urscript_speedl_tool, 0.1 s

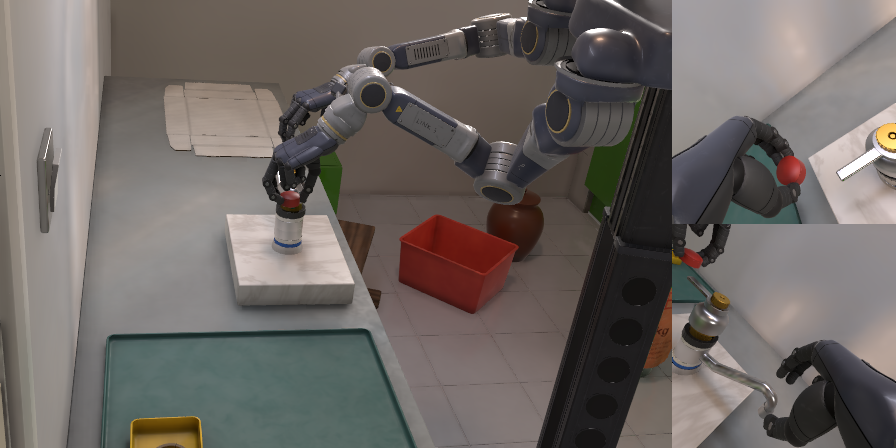R 2 676 1653, -29 94 -18, -80 -34 -49, 46, tips 15 16 124, 24 77 126, 6 78 126, -10 40 67, -22 40 59. L -5 660 1359, 0 100 0, 98 0 21, 27, tips 15 -26 124, 24 -69 126, 7 -67 125, -10 -43 56, -22 -42 51. Base. Camera 884, 5 46 89, 99 -11 0

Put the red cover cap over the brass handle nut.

speedl(in_tool([0.000, 0.000, 0.000, 0.00, 0.00, 0.00]), a=5) # right
rq_move(133) # right
set_thumb([0.000, 0.000, 0.000]) # right
set_index([0.000, 0.000, 0.000]) # right
set_middle([0.000, 0.000, 0.000]) # right
set_ring([0.000, 0.000, 0.000]) # right
set_little([0.000, 0.000, 0.000]) # right
speedl(in_tool([0.229, 0.058, -0.076, 0.00, 0.00, 0.00]), a=5) # left
rq_move(224) # left
set_thumb([0.000, 0.000, 0.000]) # left
set_index([0.000, 0.000, 0.000]) # left
set_middle([0.000, 0.000, 0.000]) # left
set_ring([0.000, 0.000, 0.000]) # left
set_little([0.000, 0.000, 0.000]) # left
set_base([0.000, 0.000, 0.00])
